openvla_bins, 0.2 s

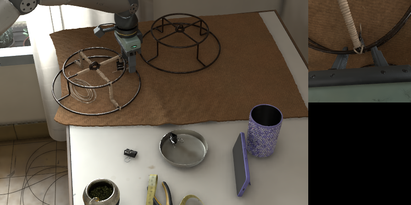R -81 -125 1646, 1 72 69, -39 -63 67, 51. Camera 1090, -1 -72 -69

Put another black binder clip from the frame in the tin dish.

128 128 128 128 128 128 25
